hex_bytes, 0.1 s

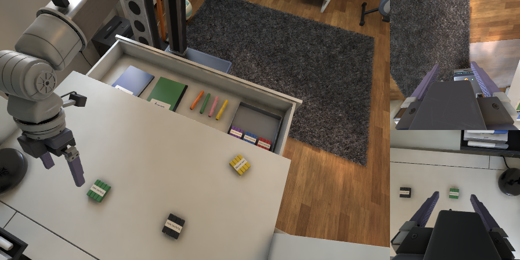R -290 441 103, -18 91 -38, -90 0 44, 80. L 765 454 881, 0 100 0, -42 0 -91, 80. Camera 764, 2 90 43, 100 -2 0

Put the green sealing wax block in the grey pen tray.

8058007F97F97FD80C0007F68017FF800800800000
